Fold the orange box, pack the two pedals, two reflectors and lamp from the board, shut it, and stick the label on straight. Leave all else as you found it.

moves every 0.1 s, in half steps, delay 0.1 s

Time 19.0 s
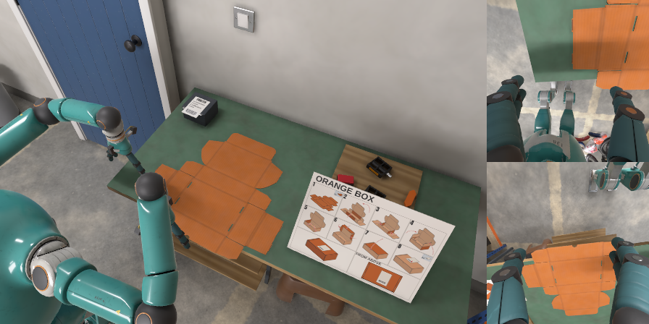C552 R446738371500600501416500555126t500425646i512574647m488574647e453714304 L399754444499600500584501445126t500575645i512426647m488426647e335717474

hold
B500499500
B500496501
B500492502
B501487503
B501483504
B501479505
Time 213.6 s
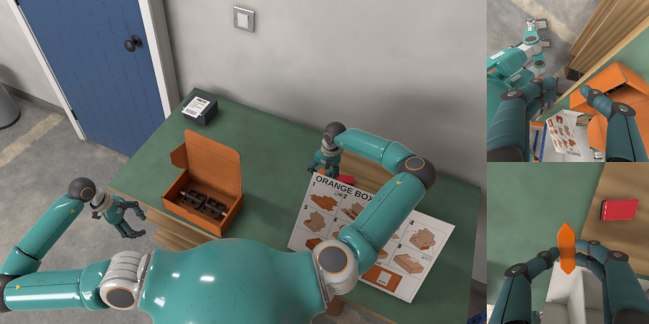C552 R570766445500600500598500478021t500480645i512518646m488517646e608683386 L421758386550587499502500600036t500527646i512474646m488474646e357724322

R383490516500530500500
R391492475502530500500
R407494435502528500500
R424494407502524500500
R434494395500520502500e495474495
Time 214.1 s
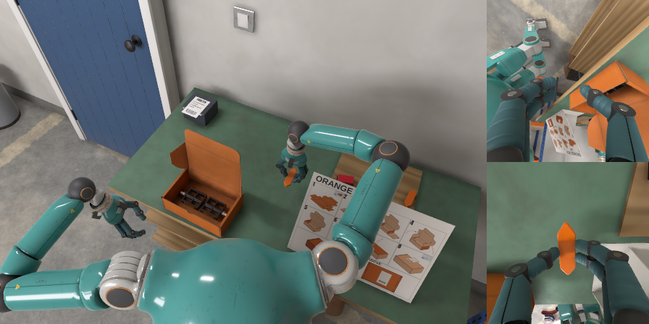C552 R543764436501600501589500454021t500480645i512518646m488517646e598679393 L421758386550587499502500600036t500527646i512474646m488474646e357724322

R435492393500514502500
R430490396500510500500
R424488399498508500500
R421486404e449480523
R420484406e435476523
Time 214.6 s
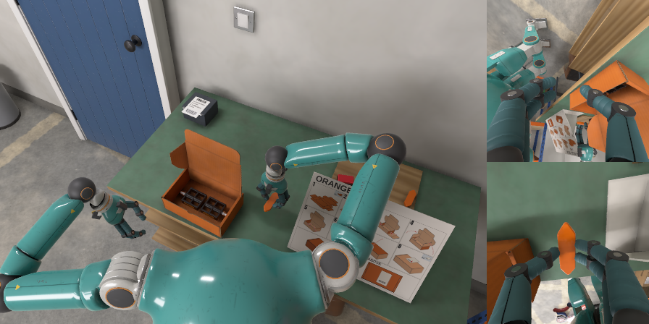C552 R523762408500600501585500447021t500480645i512518646m488517646e591673396 L421758386550587499502500600036t500527646i512474646m488474646e357723322

R418482408500502500500e421474524 Le500504500
R411486416500504500500e409478527
R402488430498510500500e395486525
R393492467500518500500e386494521
R391506514500528500500e394514520
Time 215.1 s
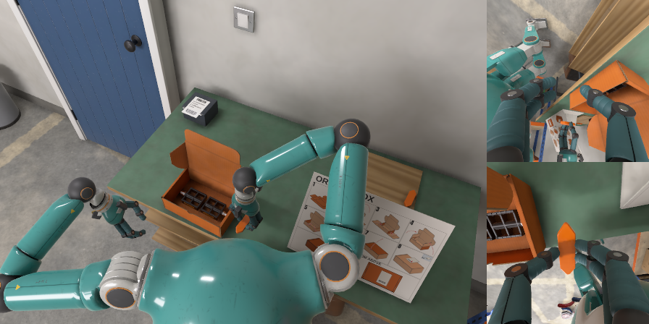C552 R498758389501600501580500441021t500480645i512518646m488517646e564668402 L421758386550587499502500600036t500527646i512474646m488474646e357724322

R395510554498532502500e413526514
R406514578498532502500e426526509
R425514595500522502500e440534508
R447510609500506502500
R470506592500496502500
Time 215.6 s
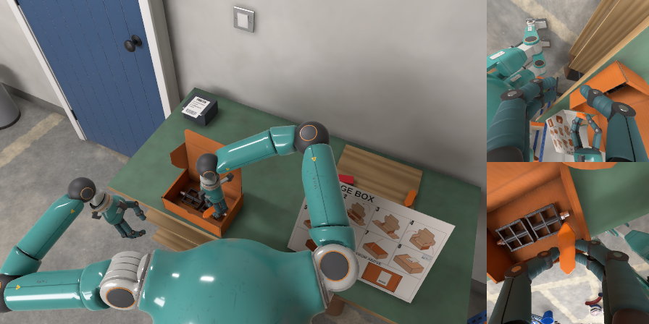C552 R475761410500600500566500425021t500480645i512518646m488517646e545677405 L421758386550587499502500600036t500527646i512474646m488474646e357724322

R490506549
hold
R502500502502500500500
hold
hold
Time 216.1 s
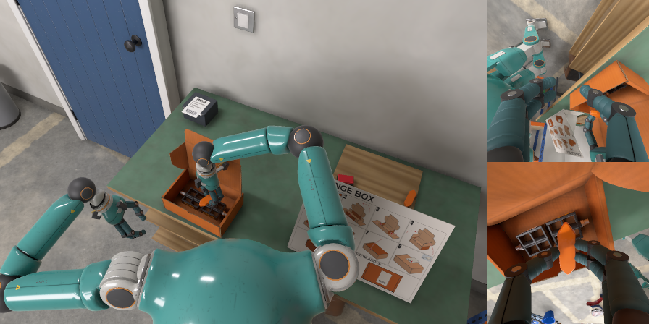C552 R474762416500600500567500426021t500480645i512518646m488517646e544679406 L421758386550587499502500600036t500527646i512474646m488474646e357724322

hold
R506528499
R512556498
R513570495
R513564495
R509552496
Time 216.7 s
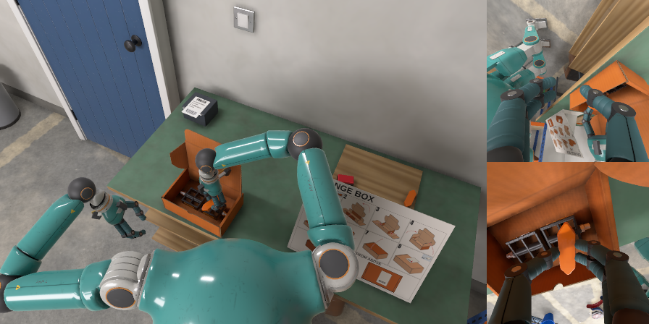C552 R476773416500600500567500426021t500480645i512518646m488517646e544686407 L421758386550587499502500600036t500527646i512474646m488474646e357724322

R502538498
R500520500
R500508500
hold
hold
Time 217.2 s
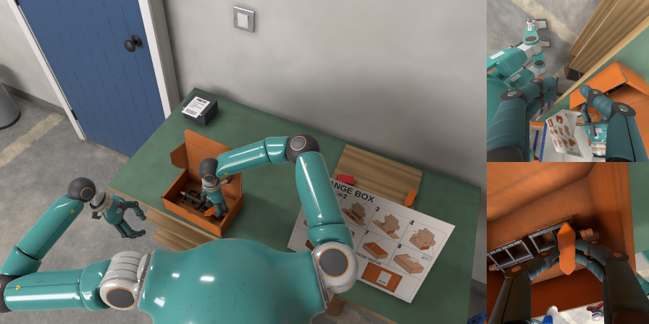C552 R477780415500600500567500426021t500480645i512518646m488517646e544689408 L421758386550587499502500600036t500527646i512474646m488474646e357724322

Rt500507498i500494498m500494498
Rt500501500i500499500m500499500
Rt500499500i500502500m500502500
Rt500498500i500503500m500503500
Rt500497500i500504500m500504500
hold
Rm500504501
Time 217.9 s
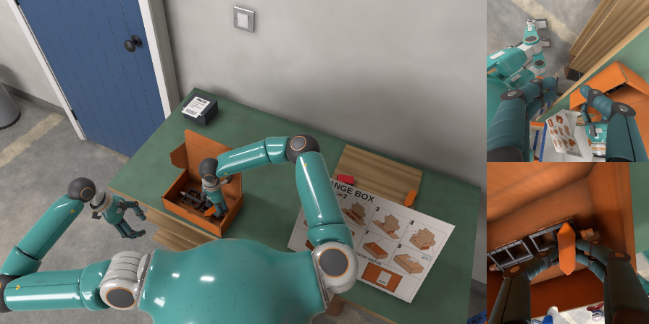C552 R477780416500600500567500426027t500476645i512521646m488519645e544689408 L421758386550587499502500600036t500527646i512474646m488474646e357724322

Rm500504501
Rm500504501
Rm500504501
Rm500504501
hold
R500470498
R497418496m500503501
R498398472500498500500i500502500e514428487
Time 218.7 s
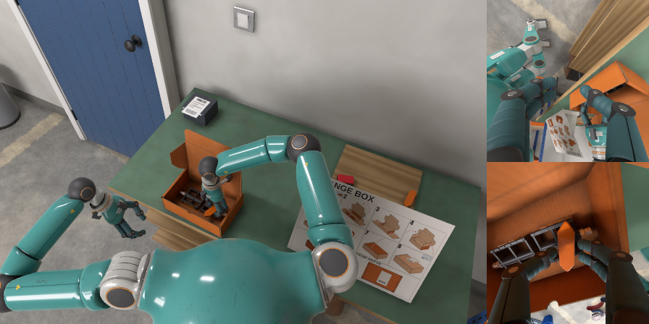C552 R477772415500600500567500426031t500475645i512523646m488524646e545684407 L421758386550587499502500600036t500527646i512474646m488474646e357724322

R500422431500496500500t500499500
R521456402500496500500
R555480399
R582490402498502500500
R595492407498504498500
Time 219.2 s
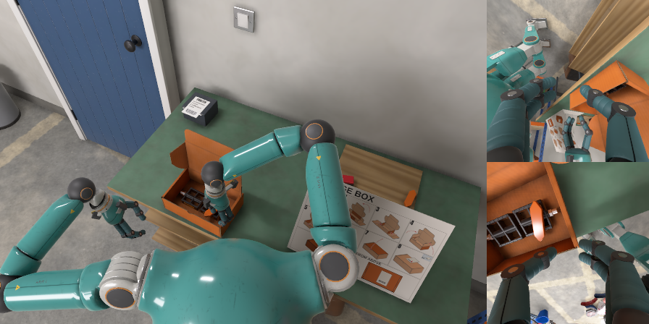C552 R487760392499600501568501427033t500474645i512524646m488525647e554670404 L421758386550587499502500600036t500527646i512474646m488474646e357724322

R603494442e576472484
R606500501e600486482
R601504555
R589508588
R578506604
